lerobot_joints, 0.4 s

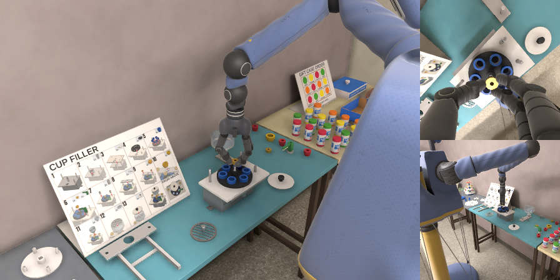R joints 107 34 -120 120 -66 2 -48, 639 -146 191, 0 0 -100, -75 -66 0, 13, tips 0 -19 176, 15 21 178, -15 13 178. Torso joints 793. Base. Camera -128 696 961, 62 -59 -52, -69 -72 -1
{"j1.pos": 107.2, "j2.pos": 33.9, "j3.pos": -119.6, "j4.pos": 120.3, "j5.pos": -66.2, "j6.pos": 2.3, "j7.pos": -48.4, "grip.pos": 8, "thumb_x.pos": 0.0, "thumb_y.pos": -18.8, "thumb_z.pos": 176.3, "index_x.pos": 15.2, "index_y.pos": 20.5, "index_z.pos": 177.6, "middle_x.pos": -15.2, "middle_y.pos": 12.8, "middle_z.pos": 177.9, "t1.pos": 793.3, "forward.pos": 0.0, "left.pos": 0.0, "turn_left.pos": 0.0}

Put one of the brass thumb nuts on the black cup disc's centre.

{"j1.pos": 106.3, "j2.pos": 33.7, "j3.pos": -119.8, "j4.pos": 119.9, "j5.pos": -65.8, "j6.pos": 1.5, "j7.pos": -48.6, "grip.pos": 0, "thumb_x.pos": 0.0, "thumb_y.pos": -2.5, "thumb_z.pos": 169.9, "index_x.pos": 15.2, "index_y.pos": 5.9, "index_z.pos": 172.6, "middle_x.pos": -15.2, "middle_y.pos": 1.1, "middle_z.pos": 172.6, "t1.pos": 793.3, "forward.pos": 0.0, "left.pos": 0.0, "turn_left.pos": 0.0}
